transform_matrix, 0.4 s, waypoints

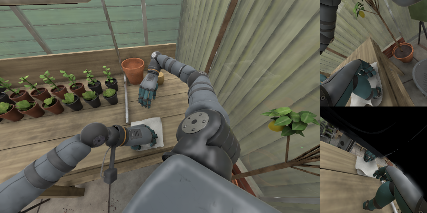R 333 -368 53, -8 30 -95, -25 92 31, 80, tips 15 -1 125, 21 94 126, 4 94 125, -13 95 122, -28 96 107. L 231 -173 18, 5 -9 -100, 62 78 -4, 38, tips 15 -20 125, 21 -73 126, 4 -74 125, -13 -74 122, -28 -76 109. Camera 94 -69 466, 33 -55 -77, -85 -52 0
right matrix: -0.965 -0.249 -0.084 0.333 -0.263 0.918 0.297 -0.368 0.003 0.308 -0.951 0.053; gripper: 0.080; thumb: 0.015 -0.001 0.125; index: 0.021 0.094 0.126; middle: 0.004 0.094 0.125; ring: -0.013 0.095 0.122; little: -0.028 0.096 0.107
left matrix: -0.782 0.621 0.046 0.231 0.616 0.783 -0.088 -0.173 -0.091 -0.040 -0.995 0.018; gripper: 0.038; thumb: 0.015 -0.020 0.125; index: 0.021 -0.073 0.126; middle: 0.004 -0.074 0.125; ring: -0.013 -0.074 0.122; little: -0.028 -0.076 0.109

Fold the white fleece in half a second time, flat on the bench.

right matrix: -0.965 -0.249 -0.084 0.333 -0.263 0.918 0.297 -0.368 0.003 0.309 -0.951 0.053; index: 0.021 0.094 0.125
left matrix: -0.782 0.621 0.050 0.232 0.616 0.783 -0.082 -0.175 -0.090 -0.034 -0.995 0.014; gripper: 0.044; thumb: 0.015 -0.016 0.125; index: 0.021 -0.078 0.125; middle: 0.004 -0.077 0.125; ring: -0.013 -0.077 0.122; little: -0.028 -0.079 0.109
